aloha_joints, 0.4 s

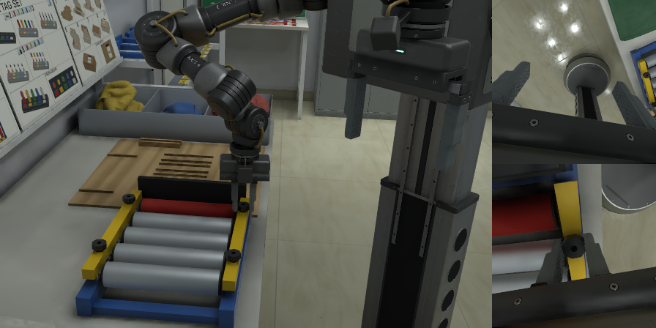R joints 69 34 -114 127 -71 -35 133, 307 -231 99, 0 0 -100, -74 67 0, 27. L joints 130 27 -129 90 -72 35 147, 564 287 473, 0 0 -100, 0 -100 0, 110. Torso joints 894. Base. Camera 1097 597 691, -64 -66 -39, -73 68 3
[2.262, 0.473, -2.244, 1.571, -1.258, 0.603, 2.557, 1.00, 1.210, 0.595, -1.994, 2.225, -1.232, -0.614, 2.319, 0.24, 0.894, 0.000, 0.000, 0.000]

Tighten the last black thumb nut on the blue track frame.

[2.262, 0.472, -2.244, 1.571, -1.258, 0.603, 2.557, 1.00, 1.214, 0.596, -1.993, 2.230, -1.236, -0.611, 2.339, 0.42, 0.894, 0.000, 0.000, 0.000]
